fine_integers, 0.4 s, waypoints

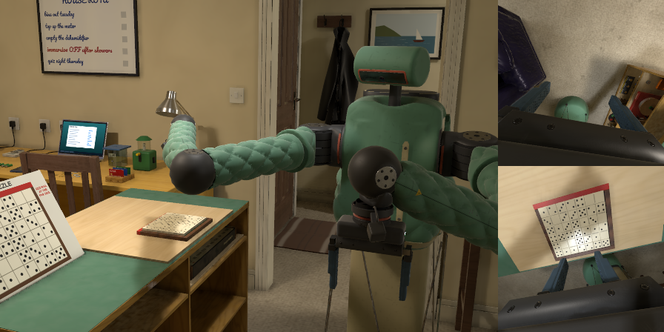R 159 -693 172, 0 0 -100, -100 -3 0, 50. L 873 54 242, 0 0 -100, 0 -100 0, 110. Base. Camera 1747 164 652, -91 -35 -22, -36 93 1
15901,-69283,17237,22505,-21918,-31,4993,87346,5384,24167,-31387,-13,29,11000,0,0,0

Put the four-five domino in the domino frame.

16104,-69406,17427,22512,-21924,-5,4993,87329,5373,24192,-31398,-12,22,11000,4,4,3
